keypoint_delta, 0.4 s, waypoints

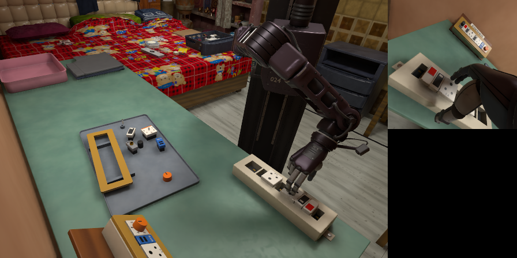R 314 496 454, 0 100 0, -83 0 -56, 70, tips 13 -2 104, 20 80 105, 5 81 105, -8 34 55, -18 33 50. Base. Camera 568, 3 58 81, 100 -4 0

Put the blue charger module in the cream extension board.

R500497506503500501496499496i500500500m500500500r500500500l500500500 B450493417
